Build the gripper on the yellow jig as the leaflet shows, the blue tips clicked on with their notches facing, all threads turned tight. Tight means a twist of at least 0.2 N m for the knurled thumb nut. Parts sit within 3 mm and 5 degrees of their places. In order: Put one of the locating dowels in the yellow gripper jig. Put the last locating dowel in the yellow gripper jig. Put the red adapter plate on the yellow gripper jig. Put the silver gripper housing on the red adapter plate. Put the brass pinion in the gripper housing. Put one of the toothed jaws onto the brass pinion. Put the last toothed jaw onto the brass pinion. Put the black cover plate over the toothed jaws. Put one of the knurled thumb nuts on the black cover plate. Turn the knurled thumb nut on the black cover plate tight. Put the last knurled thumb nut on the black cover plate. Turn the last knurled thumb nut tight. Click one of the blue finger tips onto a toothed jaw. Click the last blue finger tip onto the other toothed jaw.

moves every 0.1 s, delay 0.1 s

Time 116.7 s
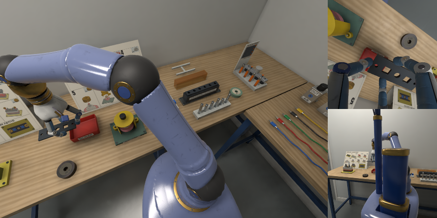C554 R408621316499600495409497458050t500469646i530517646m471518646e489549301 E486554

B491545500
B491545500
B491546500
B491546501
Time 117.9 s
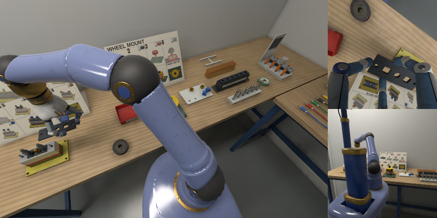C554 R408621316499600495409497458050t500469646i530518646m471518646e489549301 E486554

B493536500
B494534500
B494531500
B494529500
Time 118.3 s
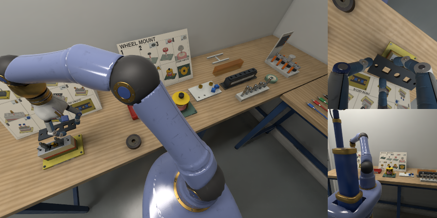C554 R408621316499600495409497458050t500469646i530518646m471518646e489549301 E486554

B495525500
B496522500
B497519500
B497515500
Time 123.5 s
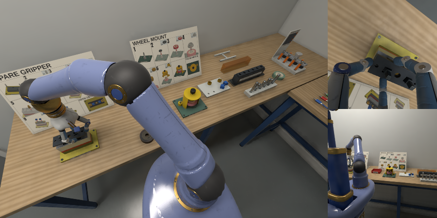C554 R408641319501600497408500460050t500469646i530518646m471518647e482554303 E486554

R499501498t500505499
R498501499m517495495
R499501500i483495495
R501501501
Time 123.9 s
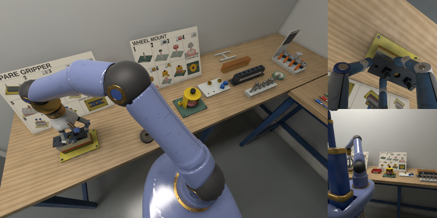C554 R407641318501600497408500460051t500469646i530518646m471518647e482554303 E486554

R501503502
R500506501
R499506500m518494494
R499505500
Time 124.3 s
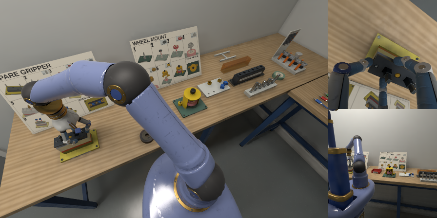C554 R407643318501600497408500460051t500469646i530518646m471518647e482555304 E486554

R501503501m517494494
R502502501m516495495
R501502501
R498501500
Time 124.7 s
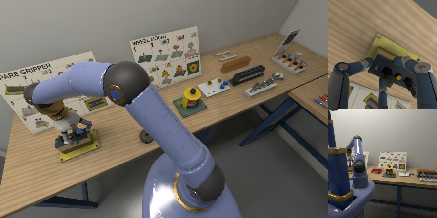C554 R407645319501600497408500460050t500469646i530518646m472518646e482555304 E486554

R499501499502500501500
R501501498504500503500m517494494
R502501499m517494495
Rm516495495
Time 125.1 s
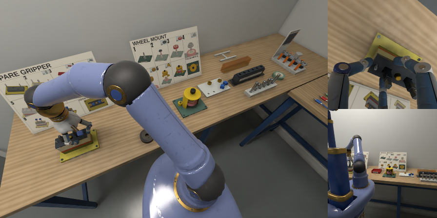C554 R407645318499600500408499460050t500469646i530518646m472518646e482554303 E486554

hold
Rm517494495
Rt500504499i487496497m513496497
Rt500501500i495499499m504498499
Rt500499500i501500500m499500500
R500501500t500499500i501501500m499501500
Rt500498500i501501500m499501500
Rt500497500i501501500m498501500
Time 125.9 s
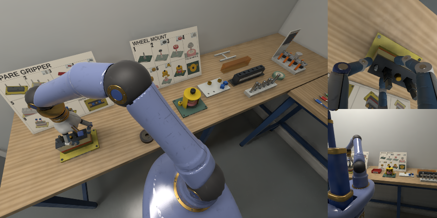C554 R407646318499600500408499460054t500468647i532518646m470519647e483553303 E486554

Rt500493500i505503500m495503500
Ri505503500m495502500
Rt500495500i503502500m497501500
Ri500500501
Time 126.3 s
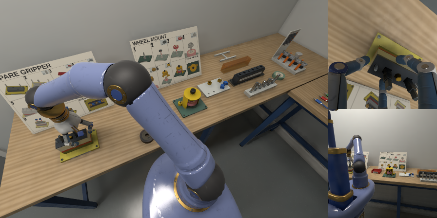C554 R407646318499600500408499460065t500461647i536521646m465521647e483553303 E486554

R501498500i499499500
R502491501
R506483504
R519480511500501500500
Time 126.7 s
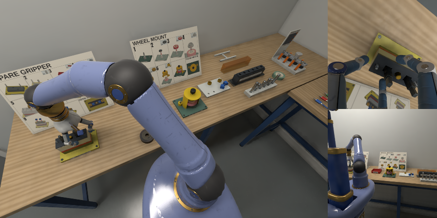C554 R408643319498600500408499460065t500460647i535520646m465521647e483553303 E486554

R532480519500503500500m500499500
R542482526500503500500
R547486528499503499500
R549488529499503499500
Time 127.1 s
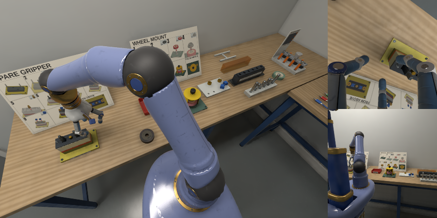C554 R422635328498600501407498463065t500460647i535520646m465520647e494546302 E486554

R549490529500503499500
R549491529500503499500
R550492530500503499500
R550493530500504499500
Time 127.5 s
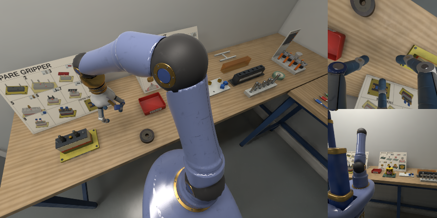C554 R444631340498600501406498467065t500460647i535520646m465520647e507539300 E486554

R550494529500503499500
R549495529500503499500
R549496529500503499500
R549496529500503499500
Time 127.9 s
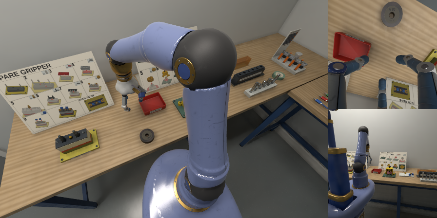C554 R465629353498600501404499472065t500460647i535520646m465520647e517536298 E486554

R550496530500503499500
R549498530500504499500
R549499530500504500500
R550499529500503500500
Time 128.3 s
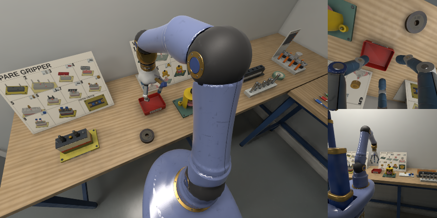C554 R487628367499600500403499477065t500460647i535520646m465520647e522536299 E486554

R550499529500503499500
R550500529500503499500
R550502530500503499500
R549502529501503499500
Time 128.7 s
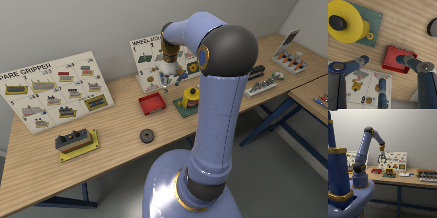C554 R508627380499600500402499481065t500460647i535520646m465520647e528538304 E486554

R549503529501504499500
R549504529
R550505530500503500500
R549507530501504500500
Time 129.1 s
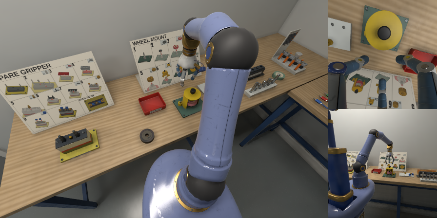C554 R530629393499600500401499485065t500460647i535520646m465520647e534543314 E486554

R549509529501504499500
R549510529501503499500
R548513529501503499500
R547517528501503499500
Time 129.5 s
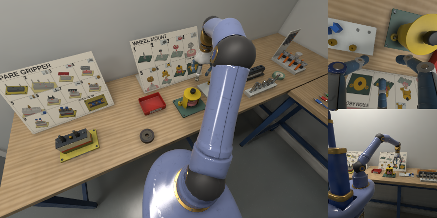C554 R551633406499600500400499491065t500460647i535520646m465520647e542552325 E486554

R545521527501503499500
R539527524501503500500
R531532519
R520529512501501499500
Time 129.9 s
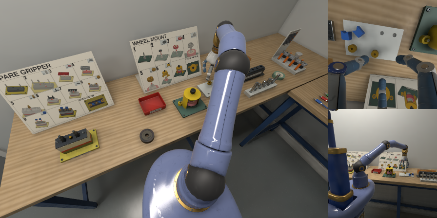C554 R570643416499600500400499495065t500460647i535520646m465520647e551569337 E486554

R508522506
R501511502
R500504501
R500500500500500500500
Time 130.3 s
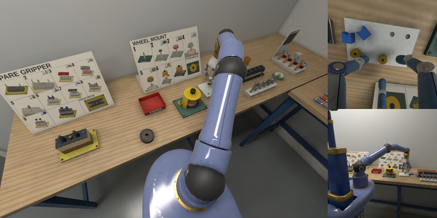C554 R574651419500600500400500495065t500460647i535520646m465520647e554577341 E486554

hold
hold
R499507500t500503500i498499500m503499500
R499514499501501500500t500508500i493496500m508496500
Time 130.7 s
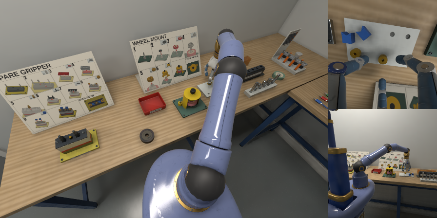C554 R574651419500600500400500495065t500460647i535520646m465520647e554577341 E486554

R500516499t500512500i490494500m511494500
R500513499t500511500i490494500m510494500
R500512499t500503499i497499499m503498499
R500510499t500506498i493496498m508495497
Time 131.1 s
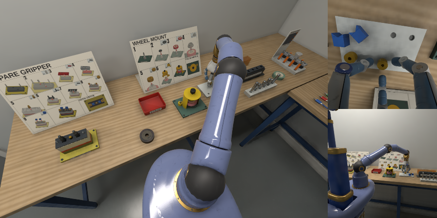C554 R573657419500600501400500496044t500471647i527515646m475515647e554577341 E486554

R500506500t500502500i497499500m502499500
Rt500503500i497498500m503498500
Rt500504499i495497498m506497498
Rt500499500i500500501m500500501
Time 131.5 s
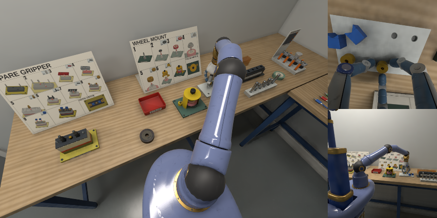C554 R573660418500600501400500496034t500475646i522513646m479512646e554578341 E486554

Rt500500501i500500501m500500501
Rt500502502i499500502m501499502
Rt500503501i497498501m503498501
Rt500505500i496498500m504497500
Rt500506500i495497500m505497500
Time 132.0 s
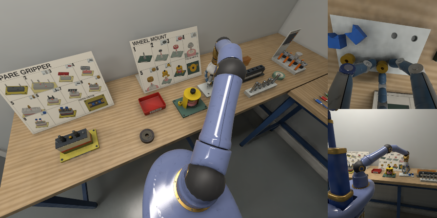C554 R573660418500600501400500496029t500477647i520512647m482511647e554578341 E486554

Ri495497500m505497500
Rt500500499i496497500m501500500
Rt500503498i497498498m504498497
Rt500507497i493496496m509495495
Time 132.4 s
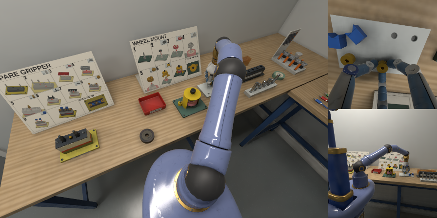C554 R573660419500600501400500496022t500480647i517510648m484509648e554578341 E486554

Rt500508497
Ri492496496
Rm508494496
hold
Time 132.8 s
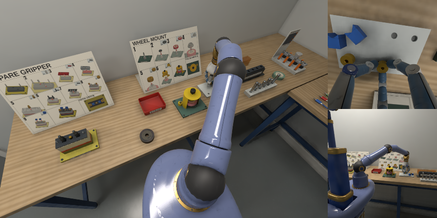C554 R573660418500600501400500496020t500481646i516509647m485509647e554578341 E486554

hold
R498491499
R493482498
R479479494500499500500
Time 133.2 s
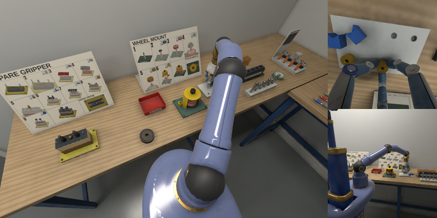C554 R573659418500600501400500496020t500481646i516510646m485509647e554577341 E486554

R465480489499498500500
R454481485499497500500
R449484483500497500500t500508497i491494495m510494495
R447486481500497501500t500509497i490494495m511493495
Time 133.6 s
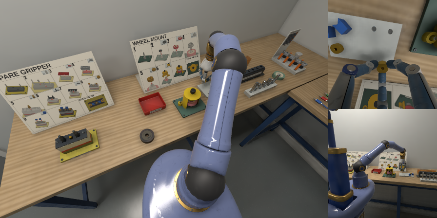C554 R559650414500600501400500494020t500481646i516510646m485508647e548566336 E486554

R446488480499496501500t500509496i490493494m511493494
R447489480499496500500
R448490479499497500500
R447491478499497501500i489494495
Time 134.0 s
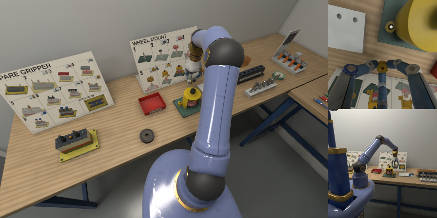C554 R536645405500600501401500488020t500482647i516509646m485508646e538555328 E486554

R447491477499496501500
R449492476499496500500
R449492475499497500500
R449492474499497500500
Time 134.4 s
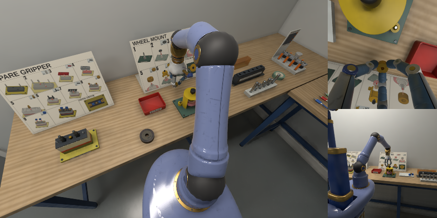C554 R514642395500600500401500483020t500482646i516509646m486508646e529548321 E486554

R450493473499497500500
R450493472499496501500i490495495m509493495
R451493472500496501500t500507497i491496496m508494496
R452494471500497500500i492496497m507495497
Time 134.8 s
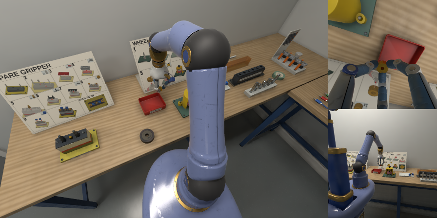C554 R492639383500600500402500478020t500482646i516509646m486508646e522544315 E486554

R451494470499497500500
R452495470499496500500
R453495469499496500500i492495496m508494496
R453495467500497501500
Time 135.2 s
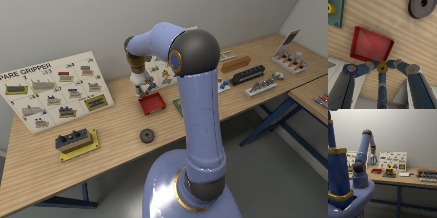C554 R471636370501600500404501473020t500482646i516510647m485509647e515542310 E486554

R454495467500497501500
R455495467499496501500
R455496466499496500500
R455497464500497500500
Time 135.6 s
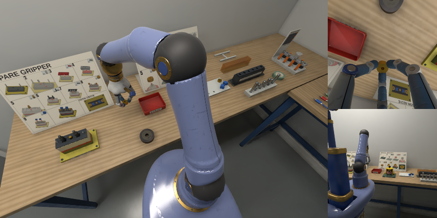C554 R450634356500600499405500468020t500482646i516509646m485508647e507542306 E486554

R456497463500497500500
R458497463499496501500
R457497463499496501500
R458499462500497500500
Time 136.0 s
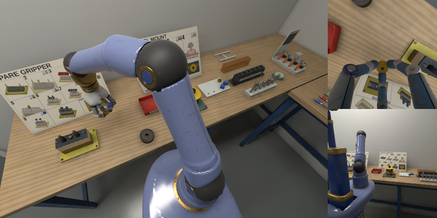C554 R431633339501600499407500463020t500482646i516509646m485508647e499544304 E486554

R460500462500497500500
R467501467500497501500
R475504475500498501500
R486509486t500506498
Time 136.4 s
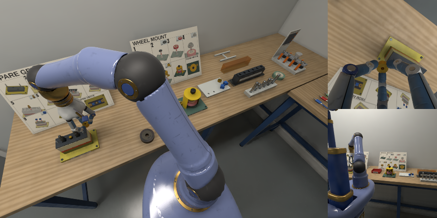C554 R415633323501600499409501459020t500482646i516509646m485508647e489548301 E486554

R495512495
R500508500
Rt500507497m507495496
R500500500
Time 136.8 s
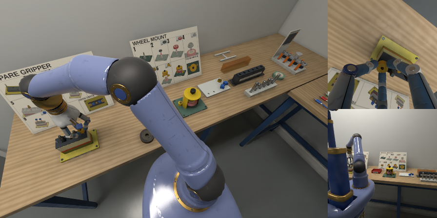C554 R411637320501600499409500458020t500481647i516509646m485508647e485550301 E486554

hold
R500500500
R499503500
R498505500
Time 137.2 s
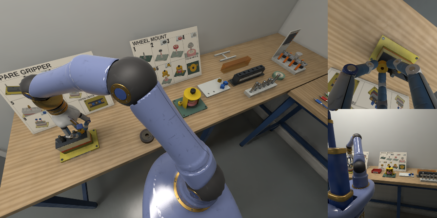C554 R411637320500600499409500458020t500481647i516509646m485508647e486550301 E486554

R499506501
R500506501
R501506500
R500506500
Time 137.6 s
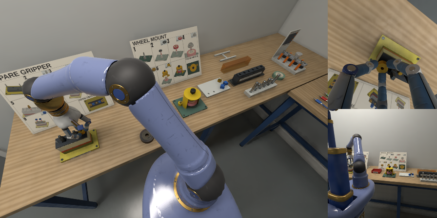C554 R410640320501600499409500458020t500481647i516509646m485508646e485551301 E486554

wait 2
Rt500508497i491496496m508495497
R500500500t500509496i490495495m509494496
Rt500507497i492496496m507495497
Rt500502499i497499499m502498499
Rt500499500i501500500m499500500
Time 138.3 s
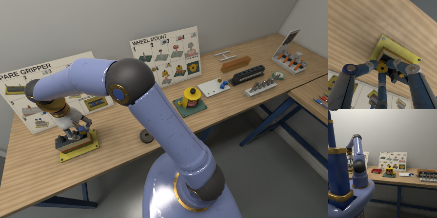C554 R410641320500600499409500458022t500480647i517509647m485508647e484551302 E486554

Rt500499500i501501500m499501500
Rt500498500i502501500m498501500
Rt500498500i502501500m498501500
Rt500494500i505503500m494504500
R500500500t500490500i509506500m490506500
Rt500486500i513508500m486509500
Rt500484500i515509500m484510500
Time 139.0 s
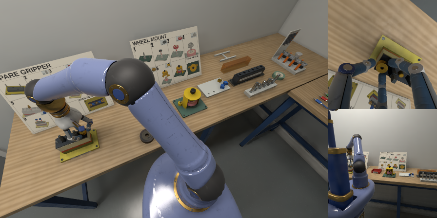C554 R410641320500600499409500458035t500473647i522512647m479512647e484551302 E486554

Rt500486500i513508500m486508500
hold
hold
hold
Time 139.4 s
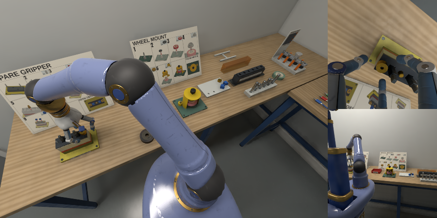C554 R410641320500600499409500458071t500456647i537522647m463521647e484552302 E486554

R499500499
R497501498
R491501498
R475501502
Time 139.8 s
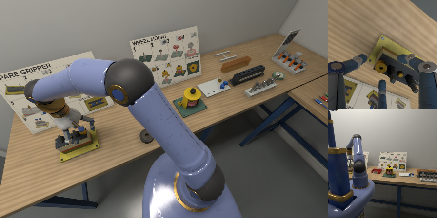C554 R410641319500600499409500458074t500455647i539522647m461522647e484552302 E486554

R462501505
R477501499
R500500490
R512499486
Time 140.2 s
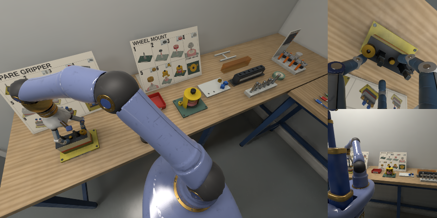C554 R399642320501600498409500458074t500455647i539523647m461522647e476560302 E486554

R511500483500500500500
R504499477t500503499
R499499479t500508499
R508499498t500512499
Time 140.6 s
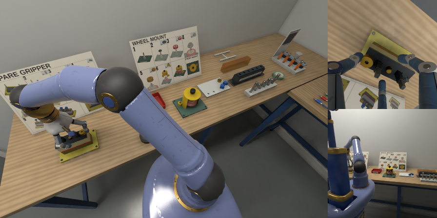C554 R402642314501600500409500458080t500446647i539523647m461522647e478555300 E486554

R517499519t500514499
R497499526t500509499
R472500520t500503500
R478502503t500498500
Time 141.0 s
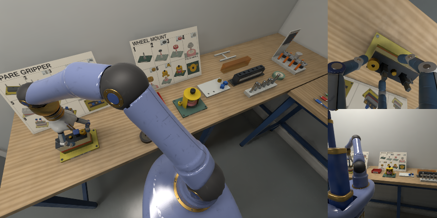C554 R404641318500600499409500458072t500458646i539523647m461522647e479555301 E486554

R500501490
R512498486t500497500
R511499483t500496501
R505498476
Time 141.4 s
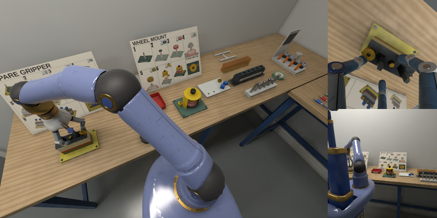C554 R400642319500600500409500458072t500458646i539523647m461522647e477557301 E486554

R499499478t500506500
R508500498t500511499
R517500518t500512499
R497499525t500509499
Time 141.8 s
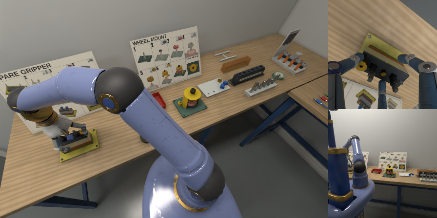C554 R404642313501600499409500458077t500451647i539523647m461522647e480554300 E486554

R471500519t500502500
R478502503t500499500
R501500490t500498500
R512498486
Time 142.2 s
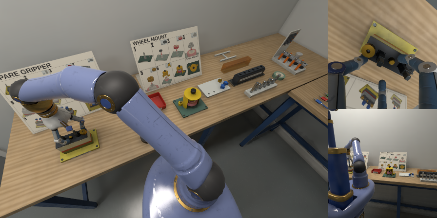C554 R399642320501600499409500458072t500457646i539523647m461522647e476560302 E486554

R511499483
R504499476t500501500
R499499478t500507500
R508499498t500512500
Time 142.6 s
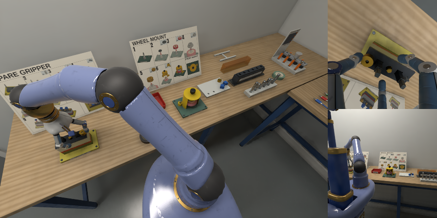C554 R402642314501600500410500457080t500445647i539523647m461522647e478555300 E486554

R517499518t500513500
R497500525t500509499
R472500519t500503500
R479502503t500499500
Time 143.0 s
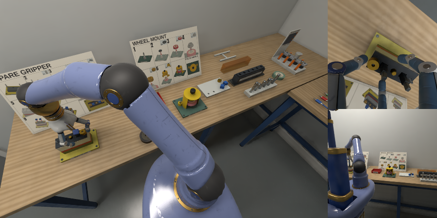C554 R404641318500600499409500458072t500457647i539523647m461522647e479555302 E486554

R500501490t500498500
R511498486
R511499483t500497500
R505499476
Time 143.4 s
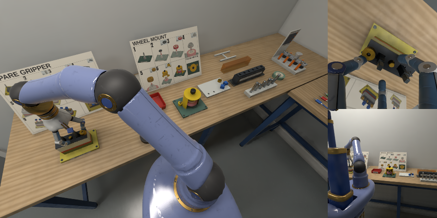C554 R401642318500600500410500457074t500454647i539523647m461522647e477557301 E486554

R500499478
R508499497t500511499
R517499518t500513499
R497499525t500509499
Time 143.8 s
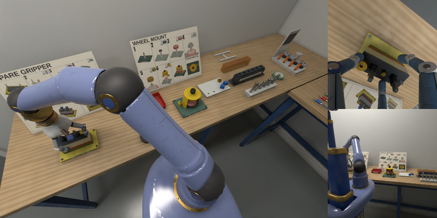C554 R404642313501600499409500458077t500451647i539523647m461522647e480554300 E486554

R472500519t500503500
R478502504t500498501
R500501490
R512498486
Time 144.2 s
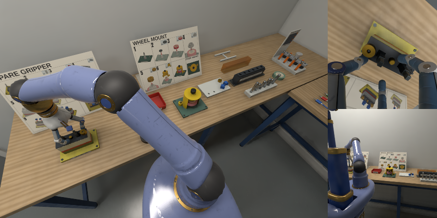C554 R399642320501600499409500458072t500457646i539523647m461522647e476559302 E486554

R511499483t500498500
R504499476t500501499
R499499478t500507499
R508499498t500511499
